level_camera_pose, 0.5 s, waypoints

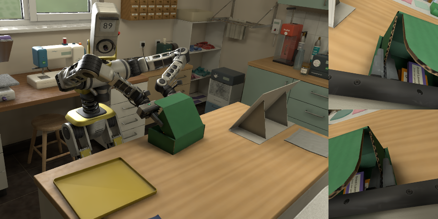R 40 633 1282, 67 42 -61, -68 4 -73, 2. L 176 635 1452, 71 43 -56, -60 -4 -80, 2. Base. Camera 756, 3 40 92, 100 -8 0
R510658571567542439432504427002 L544659613571543444440496420002 B500500500

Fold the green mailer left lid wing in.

R504658575568549446436504423026 L544659613571544445440496420000
